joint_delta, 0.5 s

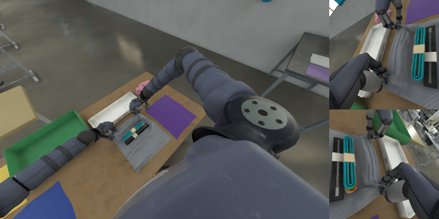R joints 83 30 -139 72 4 14 82, 567 -168 68, 1 2 -100, 49 87 2, 0, tips 16 43 122, 21 57 125, 4 57 125, -12 53 122, -28 54 109. L joints 59 28 -98 83 40 -32 36, 537 34 67, 2 -1 -100, -72 69 -2, 0, tips 15 -45 122, 22 -57 125, 4 -53 123, -13 -51 121, -27 -53 109. Torso joints 851. Base. Head -40 56. Camera 105 -46 750, 43 -36 -83, -64 -77 0

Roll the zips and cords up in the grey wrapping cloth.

R540559484630489435488500t501511495i499491496m500496498r500500500l500501500 L479535518611423432568500t502488495i499511496m500501500r500500500l500500500 T501 B500500500
